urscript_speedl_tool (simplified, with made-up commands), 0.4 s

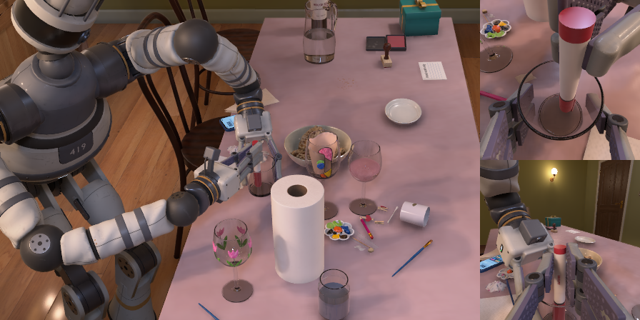R -34 799 1168, 61 0 79, 79 0 -61, 14. L -18 880 1187, 9 67 -74, -99 0 -13, 65. Camera 920, -4 57 82, 100 7 0

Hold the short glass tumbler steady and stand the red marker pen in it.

right: speedl(in_tool([-0.025, 0.000, 0.000, 0.00, 0.00, 0.00]), a=5)
right: rq_move(235)
left: speedl(in_tool([0.000, 0.000, 0.000, 0.00, 0.00, 0.00]), a=5)
left: rq_move(145)
